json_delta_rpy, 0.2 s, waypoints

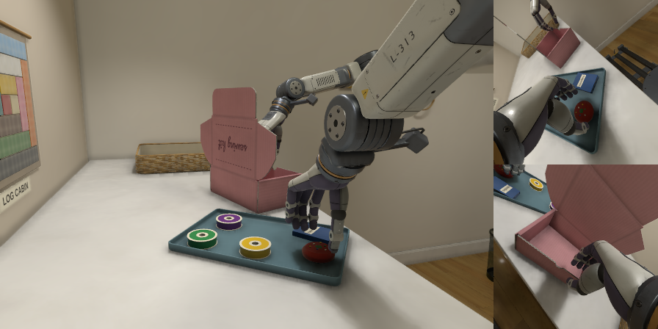R 577 -82 102, 0 0 -100, 43 90 0, 28, tips 15 25 124, 21 68 126, 4 69 125, -12 69 122, -27 71 109. L 354 276 48, 1 -2 -100, -61 79 -2, 67, tips 15 -6 124, 21 -88 125, 4 -88 125, -12 -88 122, -27 -88 110. Base. Camera 277 780 265, 39 -90 -20, -92 -40 1

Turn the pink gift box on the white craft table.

{"right": {"position": {"x": 0.3, "y": -0.2, "z": 0.4}, "rotation": {"roll": -0.1, "pitch": 0.0, "yaw": 0.0}, "thumb": {"thumb_x": 0.1, "thumb_y": -0.1, "thumb_z": 0.3}, "index": {"index_x": 0.0, "index_y": 0.1, "index_z": 0.0}, "middle": {"middle_x": 0.0, "middle_y": -0.8, "middle_z": 0.5}, "ring": {"ring_x": 0.0, "ring_y": -0.5, "ring_z": 0.0}, "little": {"little_x": 0.0, "little_y": 0.1, "little_z": 0.0}}, "left": {"position": {"x": -0.1, "y": 0.2, "z": -0.3}, "grip": 0.70, "thumb": {"thumb_x": 0.1, "thumb_y": 0.3, "thumb_z": 0.0}, "index": {"index_x": 0.0, "index_y": -0.1, "index_z": 0.0}, "middle": {"middle_x": 0.0, "middle_y": 0.8, "middle_z": 0.0}, "ring": {"ring_x": 0.0, "ring_y": 0.2, "ring_z": 0.0}, "little": {"little_x": -0.4, "little_y": -2.5, "little_z": -0.9}}}
